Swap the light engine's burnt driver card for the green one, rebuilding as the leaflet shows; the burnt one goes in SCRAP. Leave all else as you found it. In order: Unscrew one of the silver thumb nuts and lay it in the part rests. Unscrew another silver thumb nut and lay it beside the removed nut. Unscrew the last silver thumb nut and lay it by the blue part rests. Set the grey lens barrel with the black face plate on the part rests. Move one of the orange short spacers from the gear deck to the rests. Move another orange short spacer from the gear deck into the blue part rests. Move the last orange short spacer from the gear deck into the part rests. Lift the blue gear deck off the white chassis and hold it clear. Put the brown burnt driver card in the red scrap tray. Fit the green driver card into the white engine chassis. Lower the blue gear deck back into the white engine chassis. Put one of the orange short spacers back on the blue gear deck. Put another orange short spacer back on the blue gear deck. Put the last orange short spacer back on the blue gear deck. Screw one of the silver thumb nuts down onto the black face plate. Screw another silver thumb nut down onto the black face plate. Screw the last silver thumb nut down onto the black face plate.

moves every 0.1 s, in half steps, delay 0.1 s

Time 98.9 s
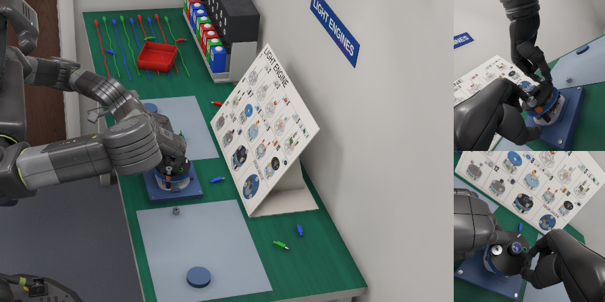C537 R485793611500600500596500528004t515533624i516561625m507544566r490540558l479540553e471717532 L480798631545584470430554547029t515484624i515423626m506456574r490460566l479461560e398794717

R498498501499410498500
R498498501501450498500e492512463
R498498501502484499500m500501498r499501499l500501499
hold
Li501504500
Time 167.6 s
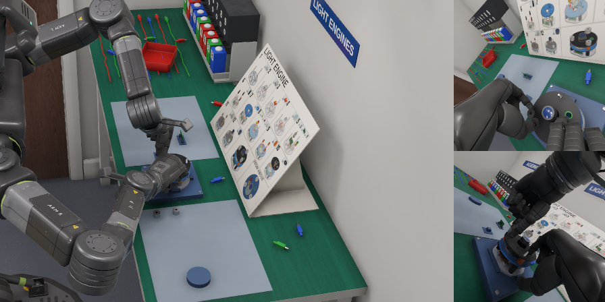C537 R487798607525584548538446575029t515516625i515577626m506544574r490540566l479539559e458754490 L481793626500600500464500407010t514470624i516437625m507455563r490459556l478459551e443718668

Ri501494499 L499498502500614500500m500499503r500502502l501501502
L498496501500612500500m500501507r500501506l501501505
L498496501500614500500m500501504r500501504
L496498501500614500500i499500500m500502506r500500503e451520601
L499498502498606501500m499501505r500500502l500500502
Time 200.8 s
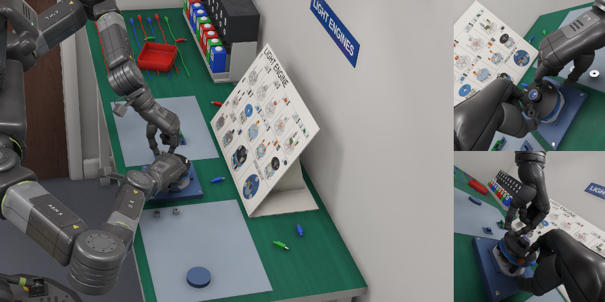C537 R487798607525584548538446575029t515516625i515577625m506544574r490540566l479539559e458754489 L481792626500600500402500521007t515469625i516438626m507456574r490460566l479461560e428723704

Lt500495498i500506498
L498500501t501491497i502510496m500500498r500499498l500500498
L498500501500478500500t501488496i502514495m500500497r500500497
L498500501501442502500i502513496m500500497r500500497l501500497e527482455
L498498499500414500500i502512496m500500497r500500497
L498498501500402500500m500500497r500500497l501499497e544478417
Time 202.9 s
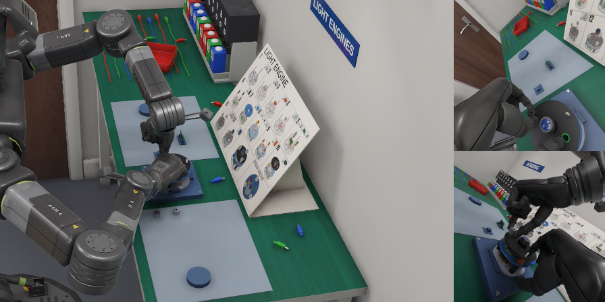C537 R487798607525584548538446575029t515516625i515577626m506544574r490540566l479539559e458754490 L480792626500600500527500404005t515467624i515439626m507455563r490457556l478458551e447728665

L499498502500506500500t500501500i501500500
L498498501500538500500t500501500i501499500r500501500e491474505
Ri501494499 L498498501500574500500t500502500i500498500e477442508
L499496502500596500500t500503500i500498500e470434521
L499496502500600500500t500504500i500497500
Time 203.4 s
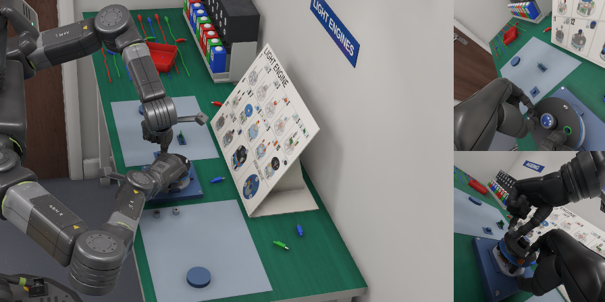C537 R487798607524584548538446575029t515516625i515577625m506544574r490540566l479539559e458754489 L481792626500600500503500400008t515469624i516437626m507455563r490458556l478458551e446723666

L497498503500598500500m500501502r500500502l500501501
L496498501500600500500i499499500m500501505r500501504l500501503
L498498501500598500500m500502507r500501507l501503504
Ri501493500 L498498501500600500500m499501507l501502505
L499498502500598500500m500502504r500500504
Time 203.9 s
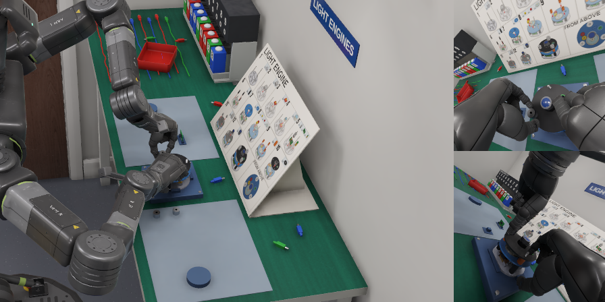C537 R487798607525584548538446575029t515516625i515577625m506544574r490540566l479539559e458754490 L481792626500600500426500433012t515472624i515434626m507456567r490459560l478460553e439717680

L497498503500600500500m500500502r500500502e459518592
L499500502498600501500m500500502r500500502l500500502
L499498502498592499500r500500502e456520574
L499498502499560498500l500500502
L499498502499526498500m500499502
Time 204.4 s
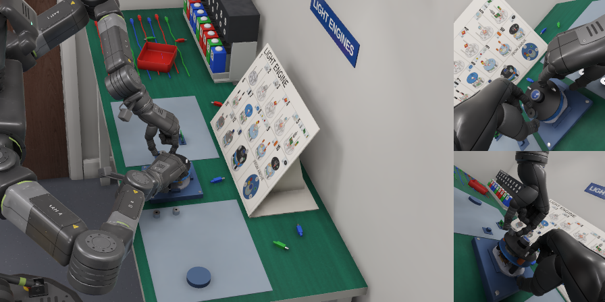C537 R487798607525584548538446575029t515516625i515577626m506544574r490540566l479539559e458754489 L481792626500600500401500511012t515472624i515434626m507458572r490459565l479461558e429721701

L500498500
hold
hold
L498498501t500496500i500507499
hold
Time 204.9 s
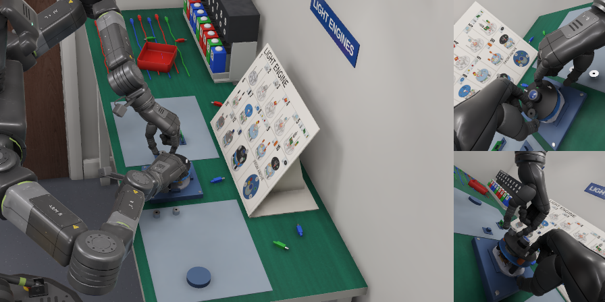C537 R487798607525584548538446575029t515516625i515577626m506544574r490540566l479539559e458754489 L481792626501600500402501522012t515472624i515434626m507457574r490459566l478461559e428721703

Lt500496500
Lt500496500i500499500
Lt500498499i500503499
L498498501501492502500t500494498i501508498m500500498r500500498l500499499
L498498501501458502500t501490497i502512496m500500497r500500497l501500497
Ri500494499 L498498501500422500500m500500497l501499497
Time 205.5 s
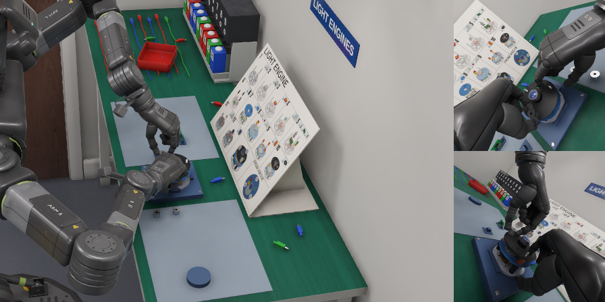C537 R487798607525584548538446575029t515516625i515577626m506544574r490540566l479539559e458754489 L481792626500600500402500518006t515468624i516440625m507456573r490459565l478461558e428721703

L498498501499398498500m500500497r500500497e544474417
L498498501500394500500m500500497r500500497l501499498
L498496501500392500500t502490497m500500497l500500498
L498498501500392500500m500500497r500500497l500500498e539500408
L496498501502390499500
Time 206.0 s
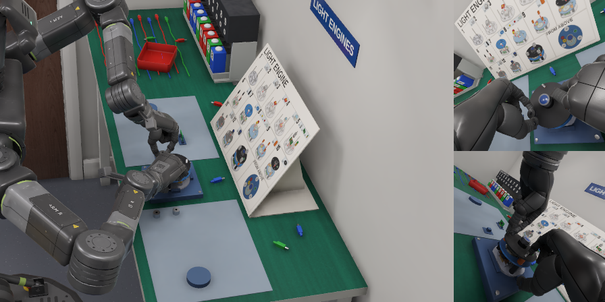C537 R487798607525584548538446575029t515516625i515577625m506544574r490540566l479539559e458754490 L481792626500600499422500437005t514468624i516440625m507456569r490460560l479460554e438718684

L496498501502392501500m500500497r500499497l500499498
L498498501501392502500e524514429
Ri501494500 L498498501500398500500m500500497l500499498
L498498501500414500500m500500497r499499498e521542471
L498500501500436500500
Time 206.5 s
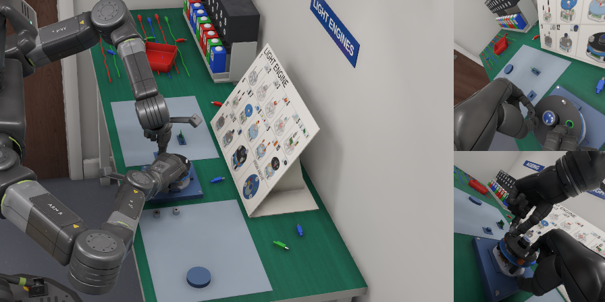C537 R487798607525584548538446575029t515516625i515577625m506544574r490540566l479539559e458754490 L481792626500600500502500400005t515468624i516440625m507456565r490459557l478459552e444720666

Ri501494499 L499500502498448501500m500499499r499499499l500499499
L498498501500452500500e497476468
L498500501500464500500e489460461
hold
hold
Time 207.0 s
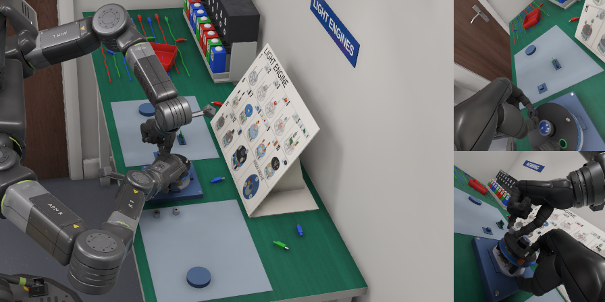C537 R487798607525584548538446575029t515516625i515577625m506544574r490540566l479539559e458754490 L480792626500600501541501409005t516468624i516440625m507455563r490458556l478458551e446722661

Ri501494500
hold
L498496501
Ri501494500
L499494502
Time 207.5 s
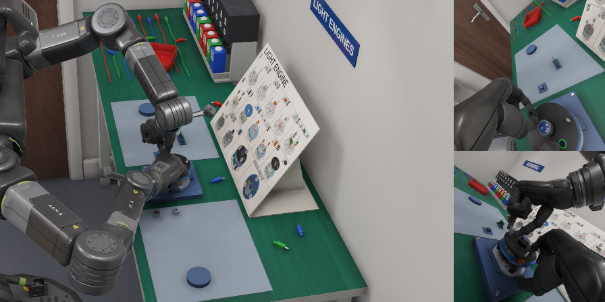C537 R487798607525584548538446575029t515516625i515577625m506544574r490540566l479539559e458754490 L480792626500600500541500409005t516467624i516440625m507455563r490458556l478458551e446721660

L499494502
L498494501
L498496501
hold
hold
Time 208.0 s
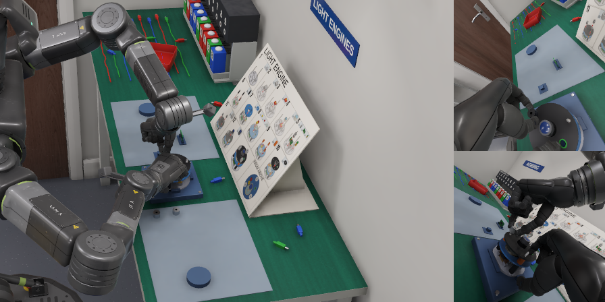C537 R487798607525584548538446575029t515516625i515577626m506544574r490540566l479539559e458754490 L480791626500600500541500409005t516468624i516440625m507455563r490458556l478458551e445721660

L498486501e501504504
L499474502e499502511
L495468505500510500500e497498518
L491472513500522500500e495496526
L480482526500532500500e486482539
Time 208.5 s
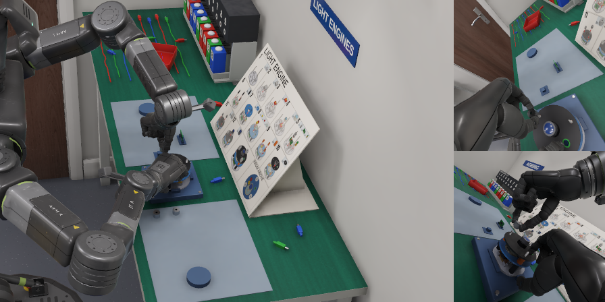C537 R487798607525584548538446575029t515516625i515577626m506544574r490540566l479539559e458754490 L480787627500600500537500407005t516468624i516440625m507455563r490458556l478458551e445721662

L471492539500536500500
L467498546500538500500
L467506546500538500500
L471516543500538500500
L473526539500538500500
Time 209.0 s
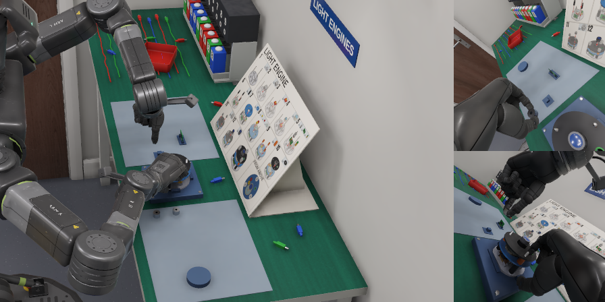C537 R487798607525584548538446575029t515516625i515577626m506544574r490540566l479539559e458754490 L474786636500600500506500400005t516468624i516440625m507455563r490458556l478458551e441716675

L473532539500538500500
L473534539500538500500
L473536537500538500500
L474536534500538500500
Ri500494499 L475536536502540499500e477504546
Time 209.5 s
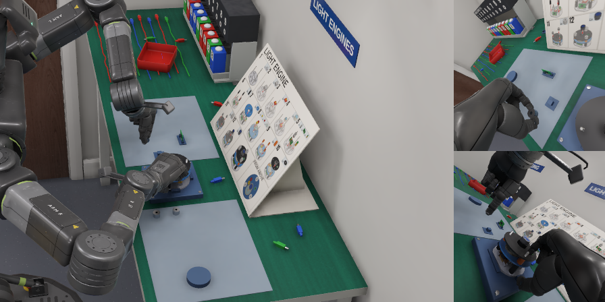C537 R487798607525584548538446575029t515516625i515577626m506544574r490540566l479539559e458754489 L467795645500600500473500404005t516468624i516440625m507455563r490458556l478458551e436718688

L475534536502538499500
L475534536500538500500
L477536531500536500500
L484534523500534500500
L489532513500526500500
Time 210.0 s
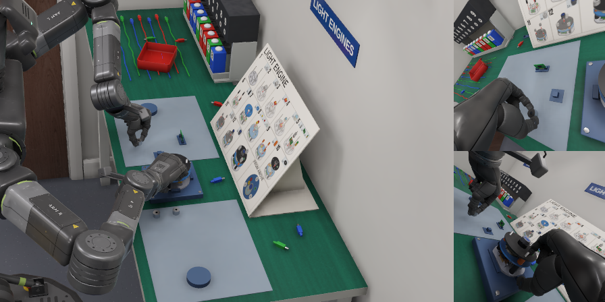C537 R487798607524584548538446575029t515516625i515577625m506544574r490540566l479539559e458754490 L462804654500600501443501418005t516468624i516440625m507455563r490458556l478458551e430721699

L495526505500514500500
L496520501
Ri501494500 L498510501
L498502501500500500500
hold
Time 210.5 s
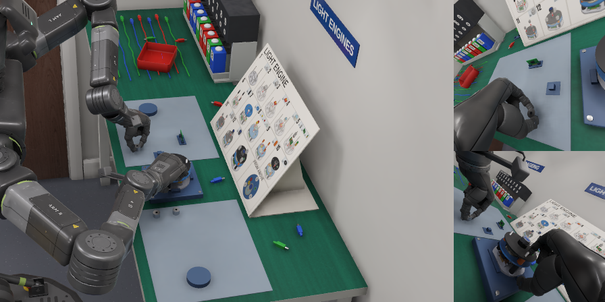C537 R487798607524584548538446575029t515516625i515577625m506544574r490540566l479539559e458754490 L461809654500600500436501423005t516468624i516440625m507455563r490458556l478458551e430724702

hold
R498490501t500505500i500498500 Lt500495499i501506499
R499474496i500499500 Lt499500500i500501500
R504456478t500505500 Lt500501500i500499500
R508450462498504501500t500502500i500497500 Lt500501500i500498500
R507458473493514506500t501505499i501492499m500500498r500501498l500500499 Lt501501500
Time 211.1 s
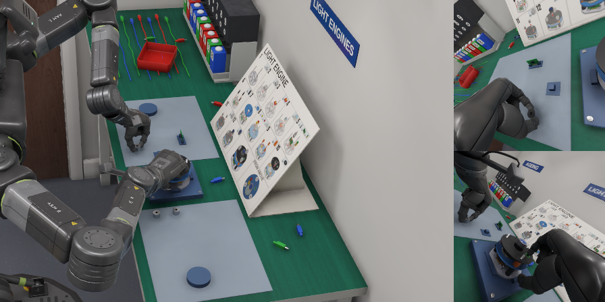C537 R487794606524585548539447575024t515521625i515576625m506544574r490540566l479539559e457750488 L461809655500600500436500423007t515469624i516439625m507455563r490458556l478458551e430724702

R502470499489522513500t500502500i500495500m499500500r500501500l500500501 L498496501i500499500
R500484521486528518500t500504499l501500500 L499484502t500501500
R498490530486532518500t500499500m500500501r500500501l500500501 L500466506500502500500i500499500m500500502r500501502l500501501
R496492532484532517500e547460566 L499448525500508500500t499501500i499498500m500499504r501503503l501503503e456464527
R496490532484532517500e547454572 L499438548500516500500t499501500i499498500m499500505r500501506l501503506
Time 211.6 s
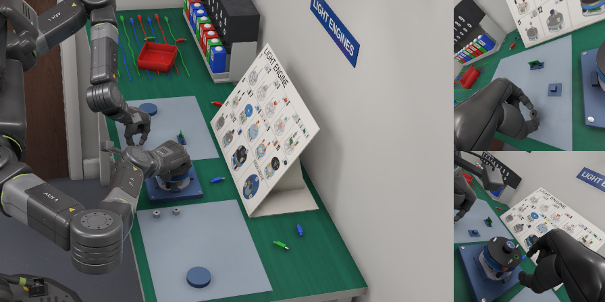C537 R489788605522591536558458570017t515525624i515571626m506544574r490541566l479539559e459741492 L461807655500600500435500424009t516470624i516437625m507455563r490458556l478458551e428723703

R498490532486532516500e542456576 L497436573500520500500t499501500m500503505r500501504l500501503
R496492532486532516500e537460581 L497440588500522500500t500501500i500499500m500502505r500500503l500500502
R498490532486532516500 L499442594500522500500m500500505r500500502l500500502
R498490530484532517500 L500446589500522500500r500500502
R499494527486532516500 L499460571500518500500m499500502r500500502
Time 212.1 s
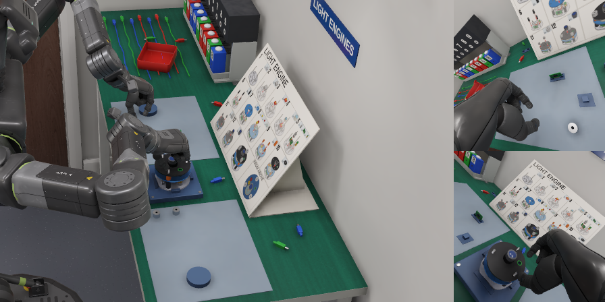C537 R488786612516597519580476555019t515523624i515571626m506544574r490541566l478539560e469730511 L461792672500600500424500435011t515471624i515434625m507457571r490460562l478461556e403718720

R499492527486532516500 L501470548500512500500m500500502r500500502l501500502
R501494527486532516500 L501484525500506500500r500500502
R499492525486530516500e508470573 L500492506m500500501r500500502
R500494521489524513500 Ll500500501
R499494513492516508500
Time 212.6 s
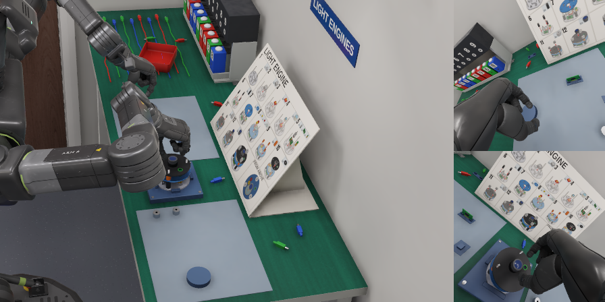C537 R488785618504600504594495533019t515523624i515570626m506544574r490541566l478539560e473723530 L461786684500600500418500442011t515472624i515434625m507457574r490460565l479461559e389723728

R499496504497508505500
R498496501
hold
hold
L498498499
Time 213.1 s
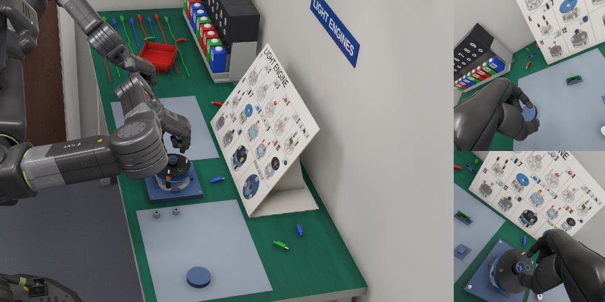C537 R488785620500600500597500526019t515523624i515570626m506544574r490541566l478539560e473722536 L461786683500600500418500442011t515472624i515434625m506457574r490460566l479461559e389722728

hold
hold
R500498494 L499496496
L498496494
hold
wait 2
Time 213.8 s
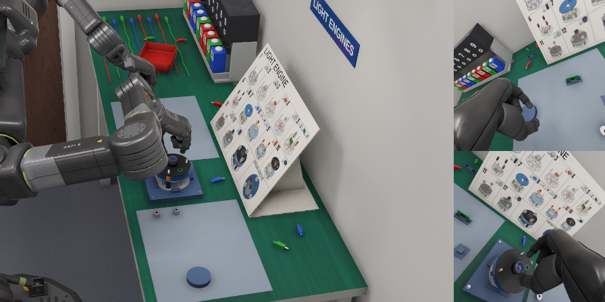C537 R488785620500600500597500526019t515523624i515570626m506544574r490541566l478539560e473722535 L461785683500600500418500442011t515472624i515434625m506457574r490460566l479461559e389722728

R498508499
R498516499
R498524499
R498522499
R497522497
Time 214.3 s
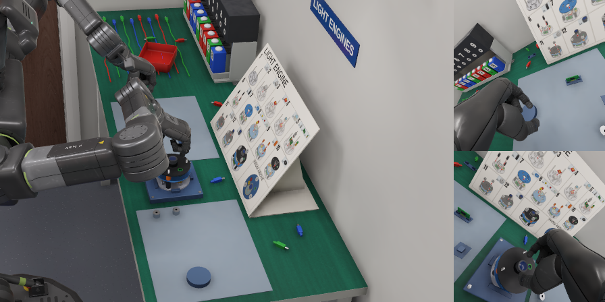C537 R488788620500600500597500526019t515523624i515570626m506544574r490541566l478539560e474723536 L461785683500600500418500442011t515472624i515434625m506457574r490460566l479461559e389722728

R497518497
R499510498
hold
hold
hold
Rt500504500i500495500
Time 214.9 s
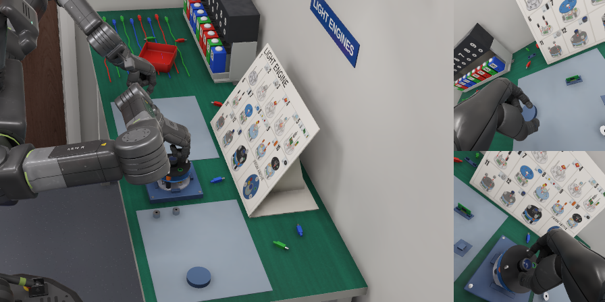C537 R488792620500600500597500526019t515523624i515570626m506544574r490541566l478539560e475725536 L461785683500600500418500442011t515472624i515434625m506457574r490460566l479461559e389722728

hold
Rt500504500i500494500
Rt499503500i500494500
Rt499503500i500494500
Rt500499500i500498499
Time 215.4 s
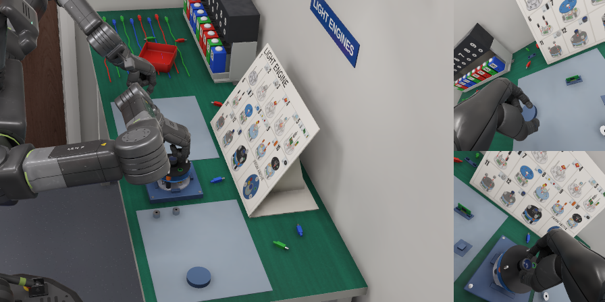C537 R488792620500600500597500526012t515527624i515564626m506544574r490541566l478539560e475725536 L461785683500600500418500442011t515472624i515434625m506457574r490460566l479461559e389722728

Rt501504499i501495498r500500499l501500499
Rt501508498i501491497m500500497r500500497l501500497
Rt501512497i502489497
Rm500500497r500500497l501500497
R498492499i502489497m500500497r500500497l501500498
